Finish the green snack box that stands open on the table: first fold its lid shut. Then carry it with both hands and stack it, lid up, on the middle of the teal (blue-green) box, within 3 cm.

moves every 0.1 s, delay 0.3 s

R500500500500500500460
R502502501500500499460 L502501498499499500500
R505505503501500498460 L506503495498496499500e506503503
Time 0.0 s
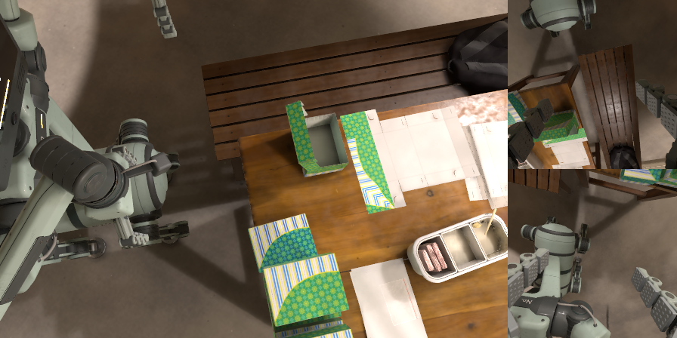C575 R449657273500600500519500402116e403621206 L458646366500600500481500598116e385612401

R508510505502501497460 L513507491496493499500e513508506
R512514507503501495460 L518510488493490498500e518512509
R516518510504501493460 L522513484492488498500e518512508
R519521512506502492460 L525514482491486497500e516509505
R521524513506502491460 L527514480490485497500e517511506
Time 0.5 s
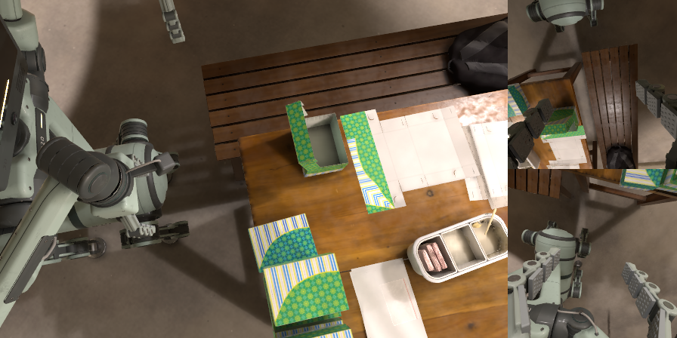C575 R452661275505600503518502402079e404622205 L463649362502600494471506596116e390615403

R523526514506502490460 L527515481490485497500e515511505
R523526515506502490465 L527515481490485497500e511507501
R523526514507502490500 L526514480490485497500
R524526514507502490500 L527514480490485497500
R524526514507502490500 L528515481490485496500
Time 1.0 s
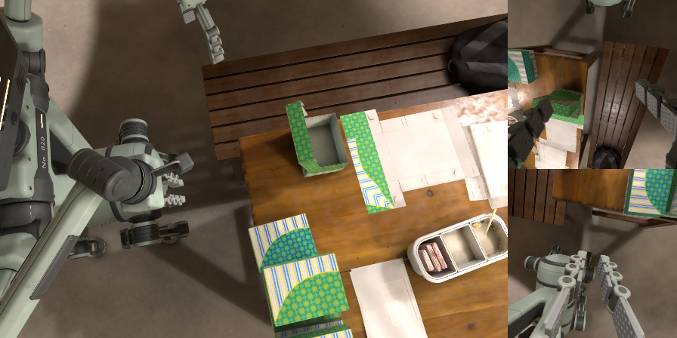C575 R464675283522597512515509402006e407625203 L478657351511597478447524581116e399620405

R523526514506502489500 L527515481490484496500
R523526514506502489500 L526514481490484497500
R524526515507502490500 L527514481490485497500e507501495
R524527514507502490500e513502505 L528515481490485496500e506500493
R523527513506502489500e520508503 L527514481490485496500
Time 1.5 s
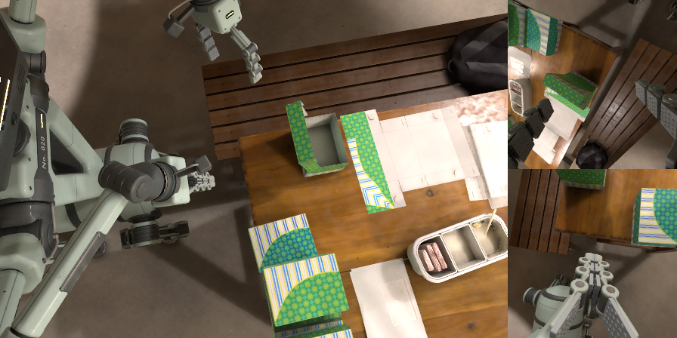C575 R477689291540589522514518403000e411626203 L492665341524591466427540556116e405623403

R522526514506501489500e526515501 L527514482490485496500
R523525515507501490500e527515503 L527514482491485497500
R523526514507502490500e530519504 L527515481491485497500
R522525513506502490500e532522504 L527514481490485496500
R521523513506502490500e530521506 L527514482490485496500
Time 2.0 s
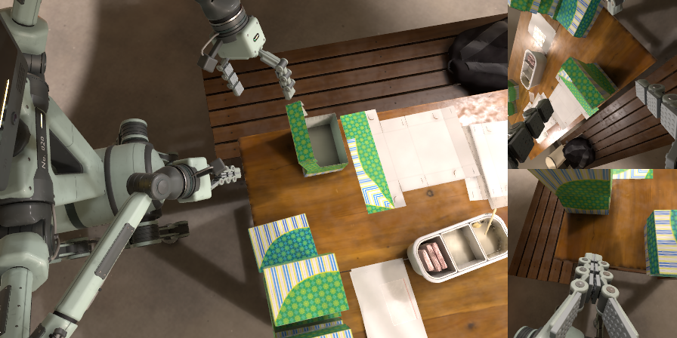C575 R490704299557576530515526405000e423631206 L508673330540582459418552525116e410624398

R519520512506501492500e525519507 L525513484491485497500e512504486
R515516510505501493500e521519505 L522512485492487497500e511505487
R511512507503501495500 L517508488494491497500
R507508504502501496500 L511505493496494498500
R505504502 L506503497498496499500
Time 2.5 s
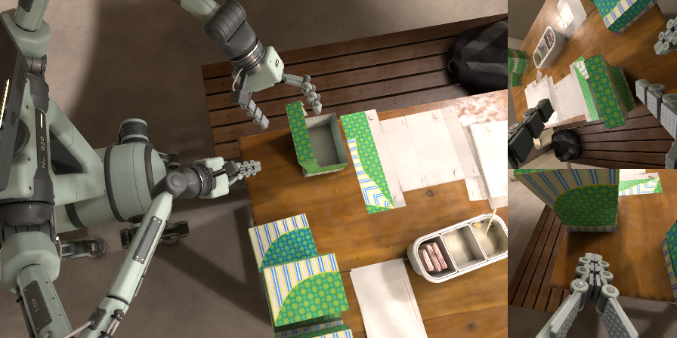C575 R500716306569563535517533407000e438641209 L522680320555572459419558492116e416625390

L503502499
hold
hold
L500501500
L503507501
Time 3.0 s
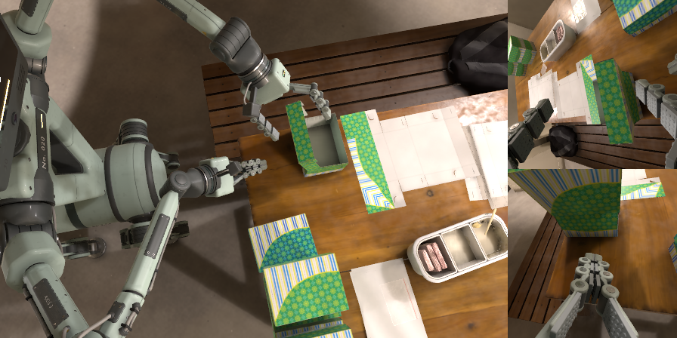C575 R503718307571560536518534408000e441644210 L525682318559570460420558485116e418625387

L508513502
L517517504
L526516505500499500500
L534510506
L538504507500500499500
L539507508
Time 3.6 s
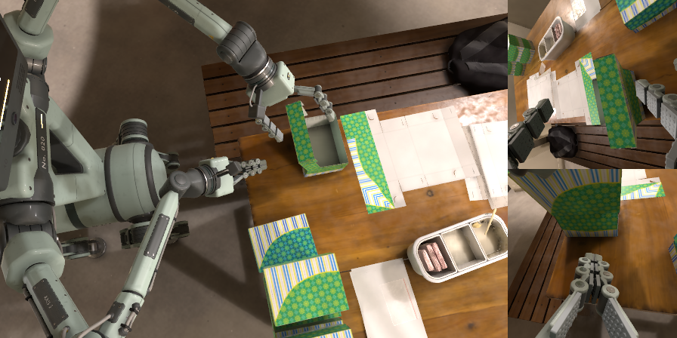C575 R502718307571560536518534408000e441644210 L531688320559570460420558485116e424631386

L538513508
L535520506
L531525506
L524528505
L517528503
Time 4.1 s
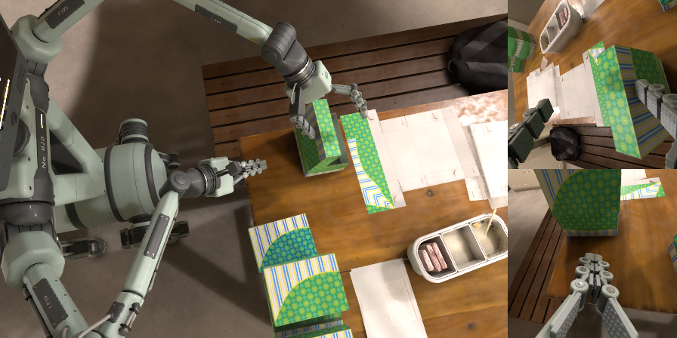C575 R502718307571560536518534408000e441644210 L551693324559570460420558485116e438649380

L511523501
L506518501
L503515501
L502514501
L501508500
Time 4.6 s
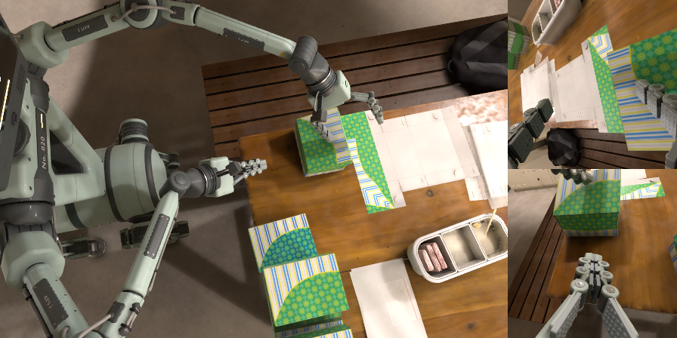C575 R503718307571560536518534408000e441644210 L561707326559570460420559485116e444662376

L500503499
L495502496e498491500
L490501492
L485500488
L481500486
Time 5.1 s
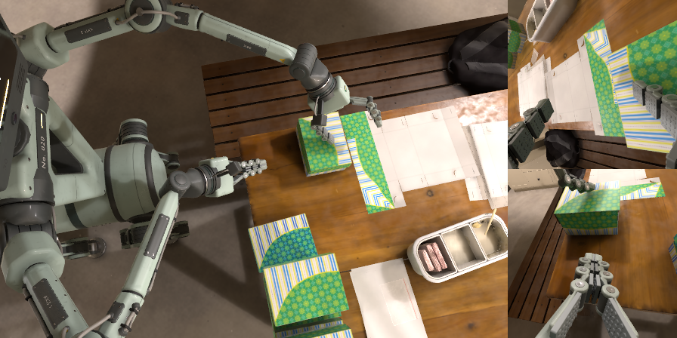C575 R503718307571560536518534408000e441644210 L562712325560570460421559484116e444662376

L479500485e492484508
L480500486e493486506
L485500489e494488502
L489500493
L494500496
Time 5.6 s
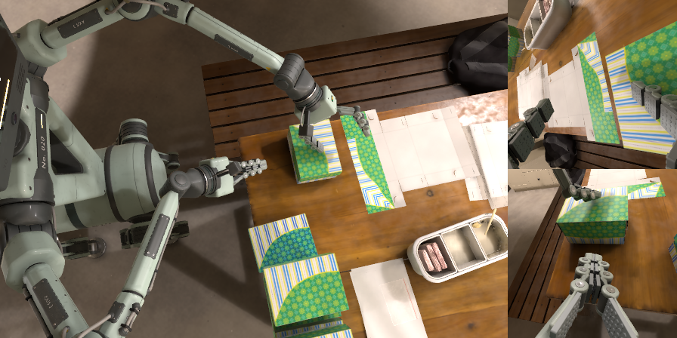C575 R502718307571560536518534408000e441644210 L552712318560570460421559484115e440652379

hold
hold
hold
L499494499
L496487496500500501462
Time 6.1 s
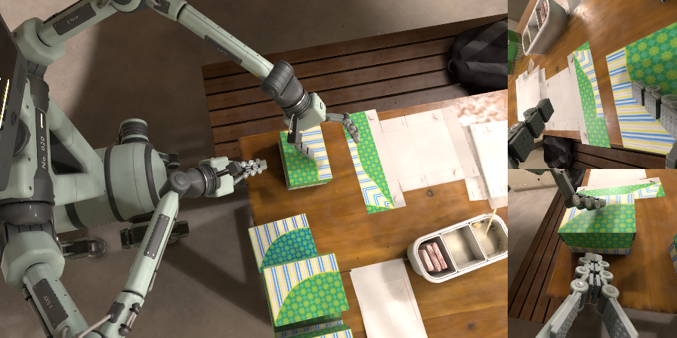C575 R502718307571560536518534408000e441644210 L548712316560570460421559484116e439650379

L490487486498500504500
L484492474496501508500
L480500464495501511500
L477504458494501512500
L476507456493501513500
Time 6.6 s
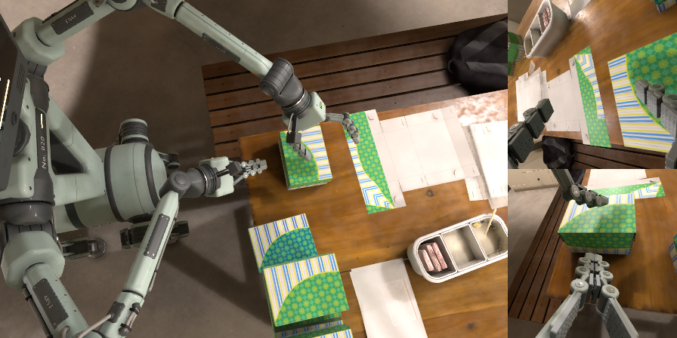C575 R502718307571560536518534408000e441644210 L545708311556572459418555483114e438648377

L476507456493502514500
L476506456494502513500
L475506456494501513500
L476506456493501513500
L477506457493501513500e504512476
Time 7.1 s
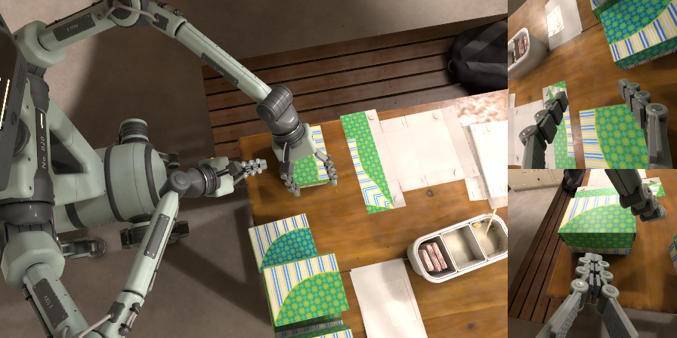C575 R503718307571560536518534408000e441644210 L532710288537578449407531480078e441652367

L479505462494501512500
L482504468495501510500
L488504478496501507500
L492502486498501504500
L496501493
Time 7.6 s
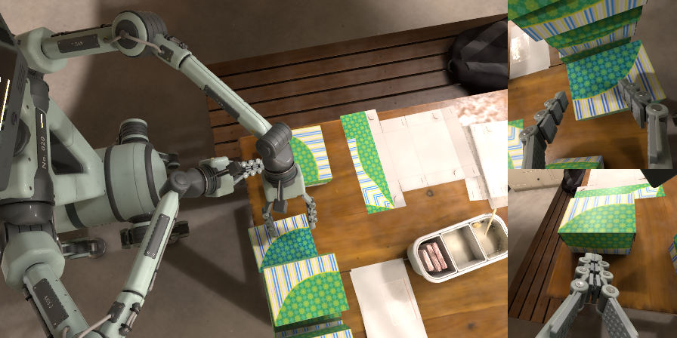C575 R502718307571560536518534408000e441644210 L520713265517578439402506480078e444658355

hold
hold
hold
hold
hold
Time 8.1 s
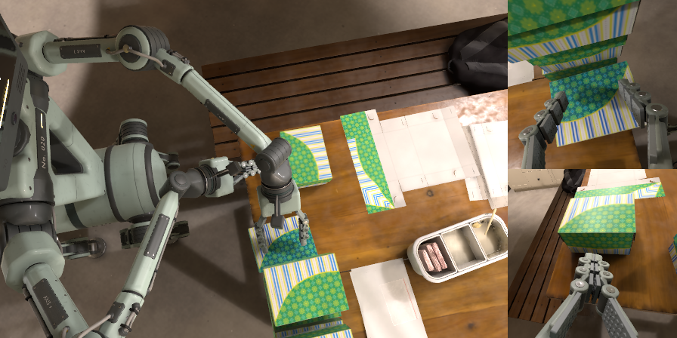C575 R503718307571560536518534408000e441644210 L517714260512577437402500481078e444660352

L500504500
L500508500499499500500
L500510501
L500509502500499500500
L499505504
L498503507
L498503511
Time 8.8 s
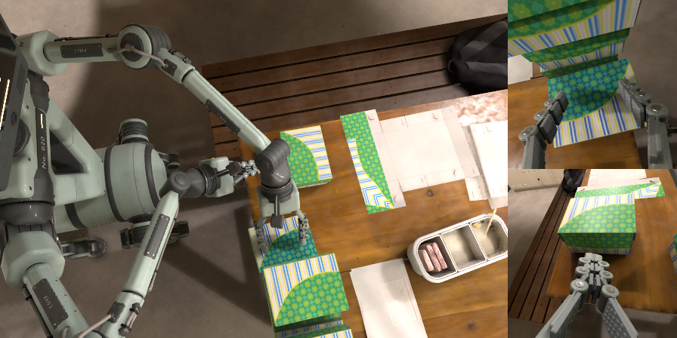C575 R503718307571560536518534408000e441644210 L517717260513576437402500480078e444661354

L497503513
L498503512
L498503509
L499503505
hold
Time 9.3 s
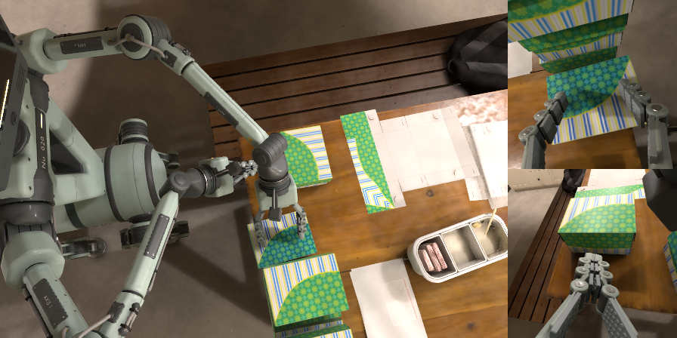C575 R502718307571560536518534408000e441644210 L516717264514576436402500479078e444659360

hold
hold
L500496501
L500490503501500500538
L503487512502500500500
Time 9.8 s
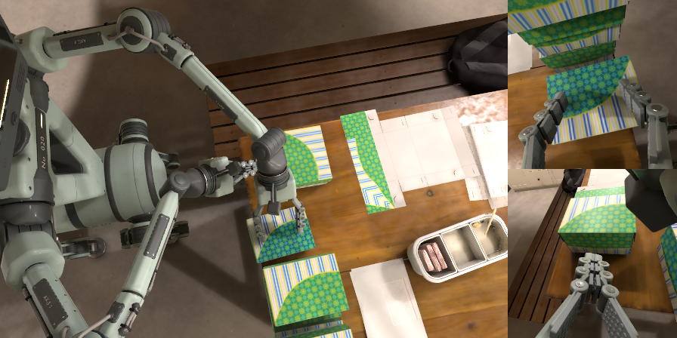C575 R502718307571560536518534408000e441644210 L515717266514576436402500479078e444659361

L507489524
L511493536503501501500e498496515
L513497544504501501500e499498516
L514498546504501501500e498501519
L513499547503500501500e499501519
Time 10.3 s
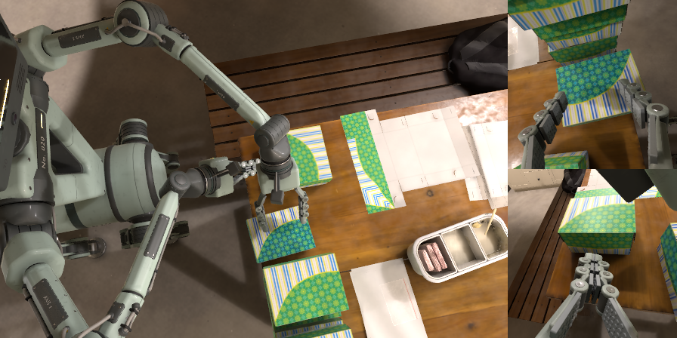C575 R503718307571560536518534408000e441644210 L518712276513578439402500480087e443656365

L513499547503500501500
L512499546504501501500
L511500547504501500500
L509502547504501500500
L508505547503501501500
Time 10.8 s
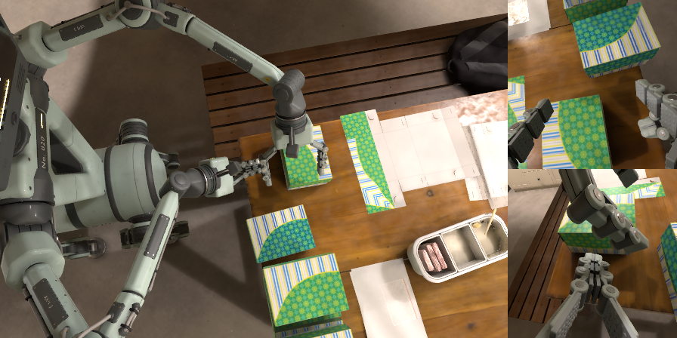C575 R502718307571560536518534408000e441644210 L525711302511582444402500481116e443657375

L507508545503501501500
L505509540503500501500
L503508533503500501500
L501507523
L501505515e499499504
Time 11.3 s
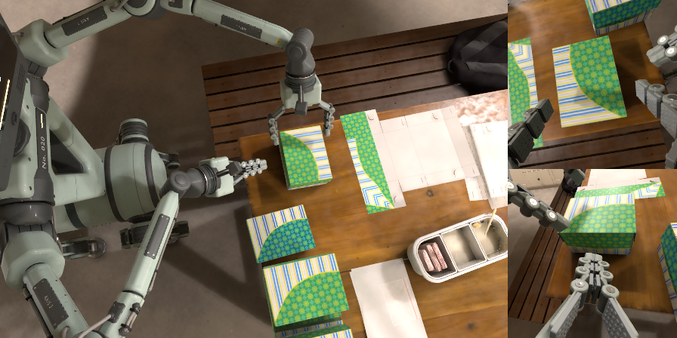C575 R503718307571560536518534408000e441644210 L529714327510585448402500482116e442661384

L500502507501501500500
hold
L500500499
hold
hold
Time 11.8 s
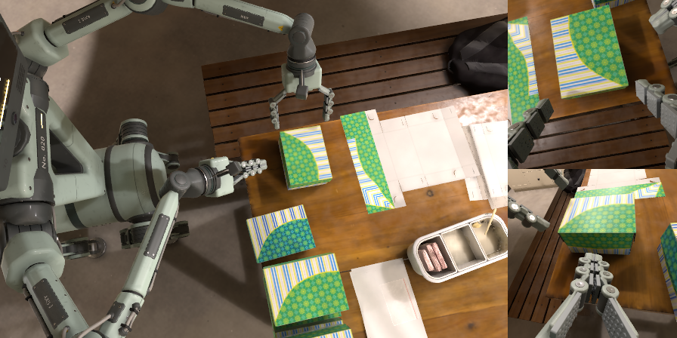C575 R503718307571560536518534408000e441644210 L530716335509586450401500483116e442661386

hold
R504502500 L500505497
R508504499 L500511494500499500500
R513506498501501499500 L501516491
R516506498 L502517491
R516507498501501499500 L502519489
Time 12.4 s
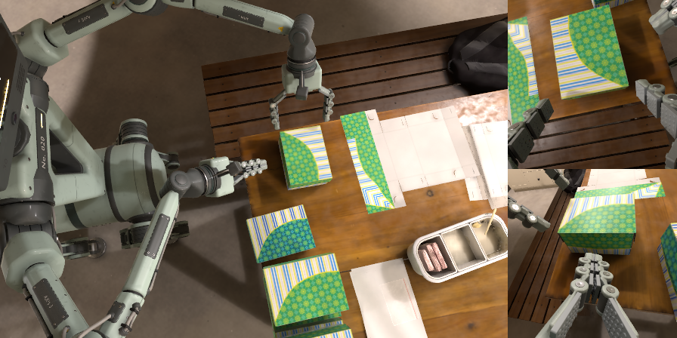C575 R504719307571560536518534408000e442645211 L530718334509586450401500483116e442662386

R515507498 L502518490
R511506498 L502514492
R508503499500501499500 L501510494
L500505497
R501500500
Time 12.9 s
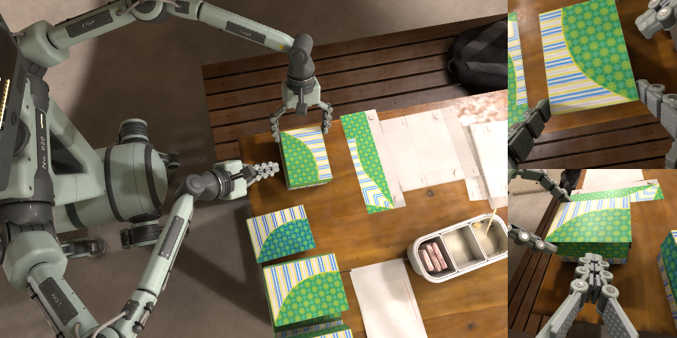C575 R512723306573559536517535408000e445648212 L531728328509586450402500482116e444667383

hold
L500500500500500500490
hold
hold
hold
hold
